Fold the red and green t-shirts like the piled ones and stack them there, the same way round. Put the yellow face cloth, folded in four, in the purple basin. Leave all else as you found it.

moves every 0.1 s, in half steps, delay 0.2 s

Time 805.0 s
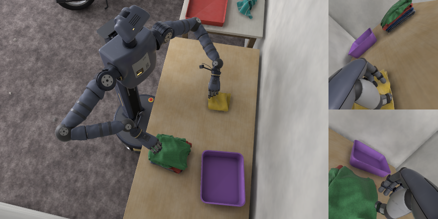C563 R483852371527595485583469454020t515529624i521565626m504565625r487564621l473566609e371799372 L571889474496597476518524595013t515473625i515434626m506456574r490459563l478460558e545826575

Lr500501501
Lr500501501l500501501
L501494503
L501488505500498500500
L499480509500494500500
L500474512500492500500
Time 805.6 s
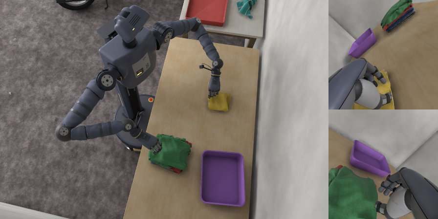C563 R483852370527595485583469454020t515529624i521565626m504565625r487564621l473566609e371799372 L571889474496597476518524595012t515472625i515434625m506456574r490460566l479461560e545826575

L501474514500490500500e508454518
L502474517500488500500e507448520
L502478520500486500500
L505482519500484500500
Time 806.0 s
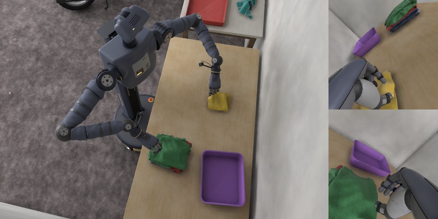C563 R483852371527595485583469454020t515529624i521565626m504565625r487564621l473566609e371799372 L572884477497597476512524596012t515472625i515434625m506456574r490460566l478461560e546819579

L505486519500482500500
L505486519500480500500
L506486522498478499500
L505488519497476501500
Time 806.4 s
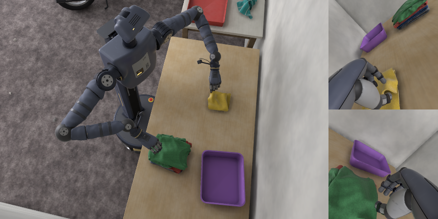C563 R483852371527595485583469454020t515529624i521565626m504565625r487564621l473566609e371799372 L573880481500597476500524597012t515472625i515434625m506456574r490460566l478461560e547807583

L505492519497474501500
L508492521498472499500
L512494523498474499500e502456497
L508496521498476499500e497474501
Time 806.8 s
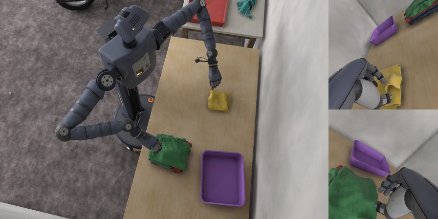C563 R483852371527595485583469454020t515529624i521565626m504565625r487564621l473566609e371799372 L574877485504597475485526596012t515472625i515434625m506456574r490460566l478461560e550791582

L504498516498482499500e498484499
L503500511500486500500
hold
L499500502500498500500
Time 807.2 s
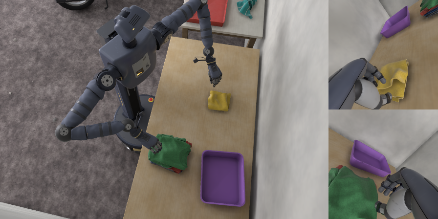C563 R483852371527595485583469454020t515529624i521565626m504565625r487564621l473566609e371800372 L576876489509596475468527591012t515472625i515434625m506456574r490460566l478461560e550784582

hold
L500500500
hold
hold
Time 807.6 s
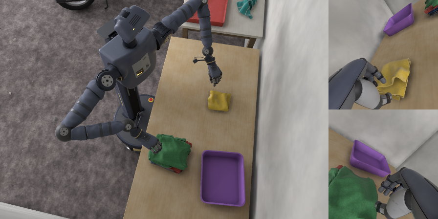C563 R483852370527595485583469454020t515529624i521565626m504565625r487564621l473566609e371800372 L576876490511596475463527589012t515472625i515434625m506456574r490460566l478461560e551783581

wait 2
Lt504498500i500496501m500500501
Lt528485497i499477501m499498517r500501505l500500501
Lt547467484i503449492m498473544r498491535l500500514
Lt546450468i508435477m496421544r493449554l493477540
